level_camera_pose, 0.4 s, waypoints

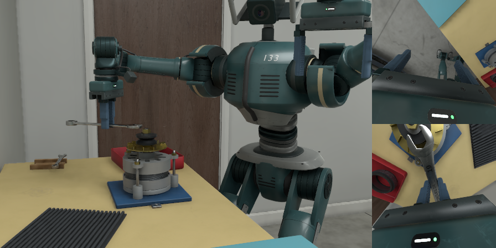R -217 189 1118, 0 100 -1, -31 0 -95, 20. L 266 25 749, 0 100 0, -78 0 62, 110. Base. Camera 381, 0 17 99, 100 -1 0
R446547530500600499469500405020 L566506437500600500422500562110 B500500500

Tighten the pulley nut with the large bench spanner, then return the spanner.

R447549529500600499469499405000 L567506437
